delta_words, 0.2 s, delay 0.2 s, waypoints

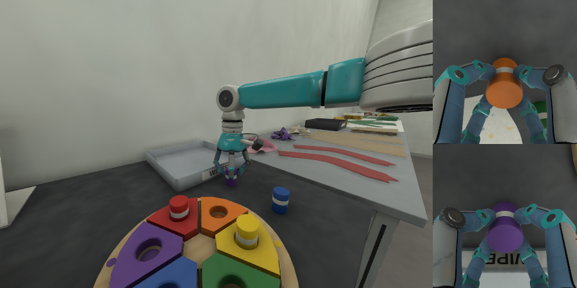R 45 201 400, 0 100 0, -100 1 10, 30, tips 0 -22 122, 22 0 122, 0 22 122, -22 0 122. L -337 187 123, 0 100 -1, 40 1 92, 29, tips 0 21 123, 22 0 123, 0 -22 123, -21 0 122. Base. Camera 242, 0 27 96, 100 0 0

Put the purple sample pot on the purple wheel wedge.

R right 0 close 15t500505498i493500497m500493497r506500497 L right 1 up 41 cw 1 close 15t500494498i492500497m500509496r507500497 B500500500
